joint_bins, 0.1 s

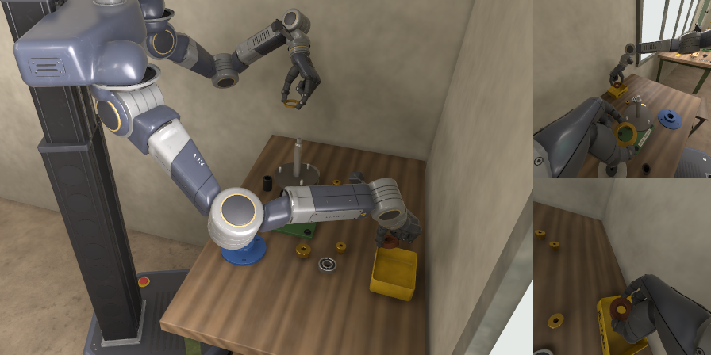R joints 42 65 -74 51 84 -54 -25, 645 -266 107, -8 14 -99, 90 44 -1, 22, tips 15 24 123, 15 78 124, 6 45 63, -10 43 56, -22 42 51. L joints 37 60 -46 87 90 -98 -4, 461 106 306, -41 -29 -87, -59 81 1, 28, tips 15 -17 124, 15 -74 125, 6 -45 62, -11 -43 56, -22 -41 51. Torso joints 581. Base. Camera 248 -970 821, 11 81 -58, 99 -12 2

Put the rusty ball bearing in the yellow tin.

124 127 129 119 127 134 126 19 128 128 128 128 128 128 128 128 128 128 128 128 128 128 128 128 128 128 128 128 128 128 33 128 128 128 128 128 128 128 128 128 128 128 128 128 128 128 128 128 128 128
